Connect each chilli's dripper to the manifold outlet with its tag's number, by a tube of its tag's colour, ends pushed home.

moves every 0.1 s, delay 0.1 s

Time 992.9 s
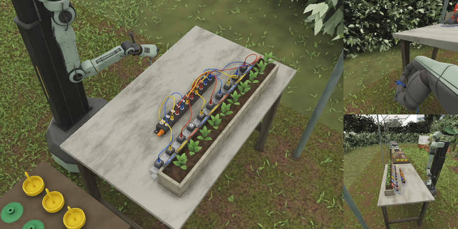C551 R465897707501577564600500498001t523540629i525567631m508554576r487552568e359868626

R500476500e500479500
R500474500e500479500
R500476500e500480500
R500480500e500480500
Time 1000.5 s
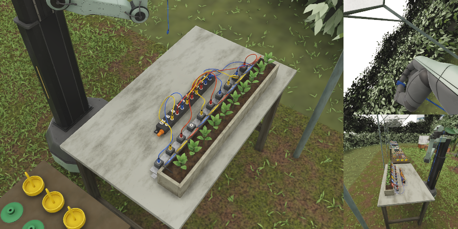C551 R493687694528491595596499471001t523541628i525567631m508554576r487552568e455783651

R500500489500501500500
R500500483500502500500
R500500477500502500500
R500500471500503500500
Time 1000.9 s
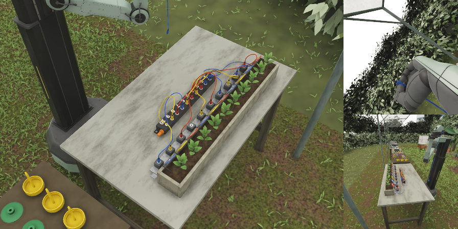C551 R493688687531491595595499469001t523541628i525567631m508554576r487552568e457783645

R500500465500503500500
R500500459500503500500
R500501454500504500500
R499501449500505500500
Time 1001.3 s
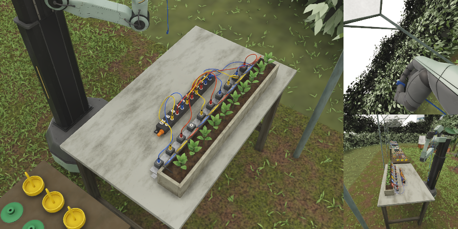C551 R493688670536491593593500464001t523541628i525567631m508554576r487552568e458782628

R498501444500506500500
R497501439500506500500
R495501435500506500500
R493501433500507500500
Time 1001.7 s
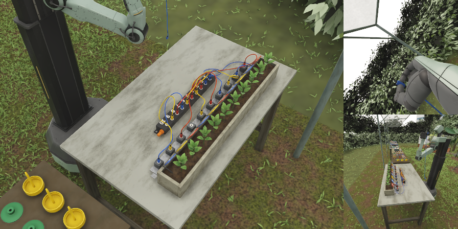C551 R492689639546491588589500454001t523541628i525567631m508554576r487552568e454783602

R491501433500507500500
R488501434500507500500
R486501434500508500500
R484501434500508500500
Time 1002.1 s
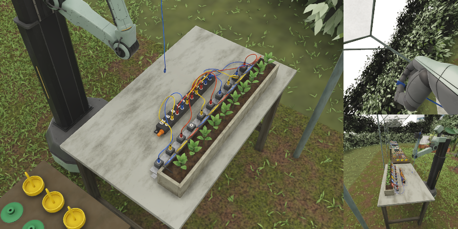C551 R487689613555491583584500445001t523541628i525567631m508554576r487552568e441784575

R481501433500508500500
R478501435500508500500
R476501437500508500500
R473501439500508500500
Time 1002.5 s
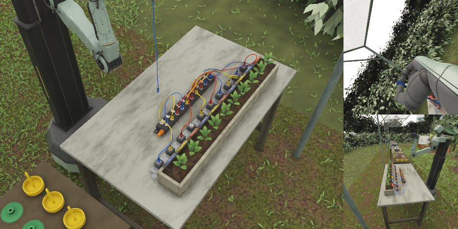C551 R478690583565491576576500435001t523541628i525567631m508554576r487552568e422785555

R471502441500508500500
R469502442500508500500
R468502443500508500500
R466501445500508500500
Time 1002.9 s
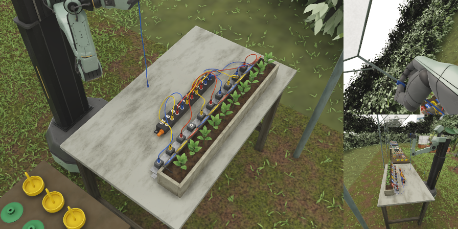C551 R465691556573491567568500426001t523541628i525567631m508554576r487552568e401786543

R465501446500508500500
R464501447500508499500
R463501447500508499500
R464502450500508500500
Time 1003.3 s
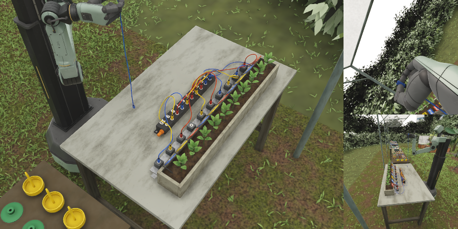C551 R447691529582491557557499418001t523541628i525567631m508554576r487552568e382786537

R466501454500508500500t500505498
R469501458500507500500i501494497
R472501461500506500500i501495497
R475501465501505500500
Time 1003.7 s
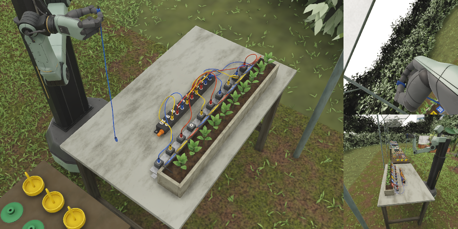C551 R433692510587491548549500413001t522541628i525567631m508554576r487552568e368784534

R477501469501505500500
R480501473500505500500
R483500476500504500500
R487500480500504500500
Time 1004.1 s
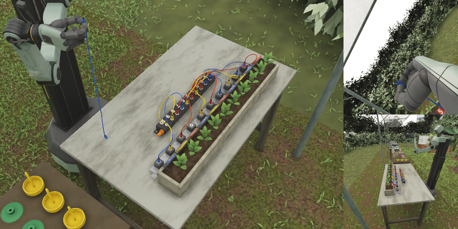C551 R425692499590491544544500410001t522541628i525567631m508554576r487552568e361782533

R489500483
R491500487500502500500
R493500491500502500500
R496500495
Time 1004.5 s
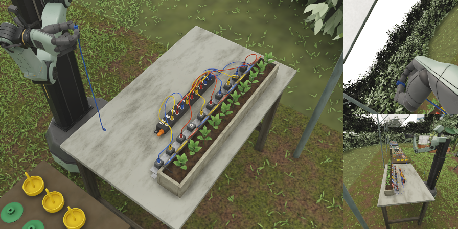C551 R421692492591491540540500408001t522541628i525567631m508554576r487552568e358780533

hold
hold
hold
hold
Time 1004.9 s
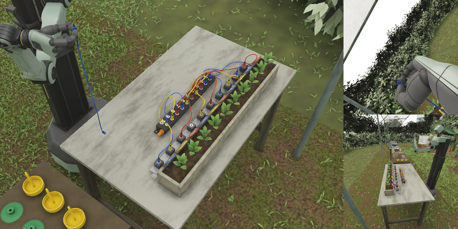C551 R421692492591491540540500408001t522541628i525567631m508554576r487552568e358780533

hold
hold
hold
R501512500500498501500
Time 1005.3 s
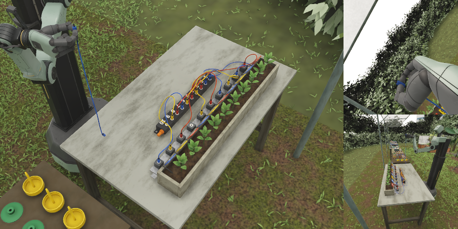C551 R421692492591491540540500408001t522541628i525567631m508554576r487552568e358780533

R501526501499495502500
R504537506498493503500
R508543513498492503500
R514543521498492503500
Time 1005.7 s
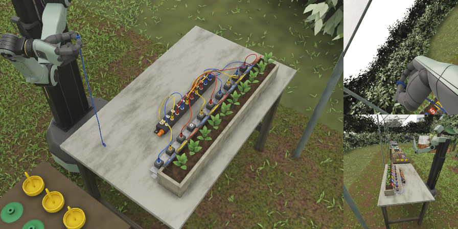C551 R423710497587496550550500413001t522541628i525567631m508554576r487552568e359790537

R519541528498492504500t501506498i501494497
R521539534498492504500t501508497i501493496
R522537536498492503500t501509497i501492496
R523534536498493503500t502510496i502491495
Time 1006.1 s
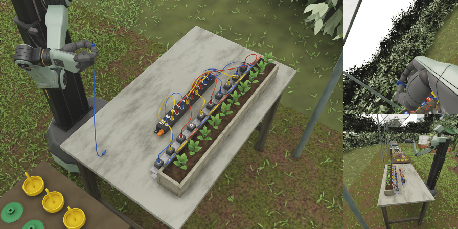C551 R432727512581501559559500419000t522541629i525567631m508554576r487552568e365804545

R523534536498493503500i502490495
R523534537497493503500
R523533537497493503500
R523533537498493503500
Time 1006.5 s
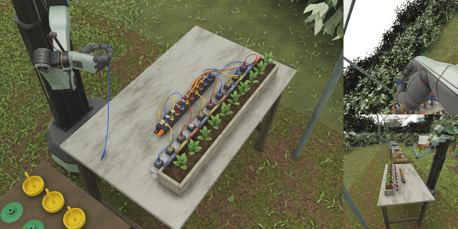C551 R441741527575506566566500425000t522541629i525566631m508554576r487552568e372816555

R523534537497493503500
R523534536496493504500
R523533536496493504500
R523534537495493505500
